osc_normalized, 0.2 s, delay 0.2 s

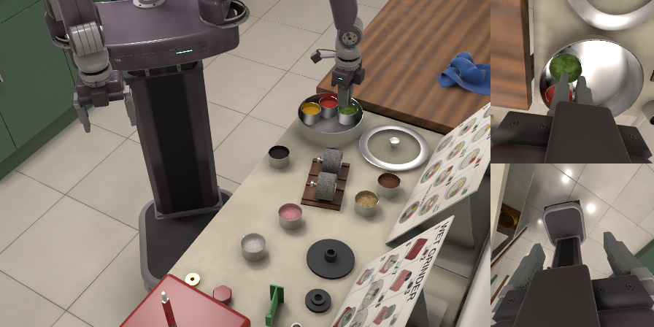R 326 -123 257, 0 0 -100, 0 -100 0, 94. L 161 499 80, 0 1 -100, 75 -66 0, 14. Camera 1374 62 1070, -72 8 -69, 17 98 -5

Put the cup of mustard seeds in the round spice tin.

[0.000, 0.000, 0.000, 0.000, 0.000, 0.000, -1.00, 0.130, -0.236, -0.009, 0.000, 0.000, 0.000, 0.71]
